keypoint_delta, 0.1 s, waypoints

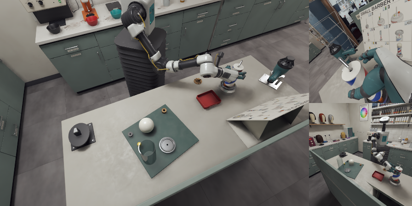R 482 650 680, 66 38 65, 70 0 -71, 83, tips 15 -2 124, 24 97 126, 6 96 126, -10 40 66, -21 39 60. Base. Camera 841, -3 82 57, 100 4 0

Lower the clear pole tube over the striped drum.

R385465448563515464514515400t500491499i500507499m500509500r500500500l500500499 B499500500
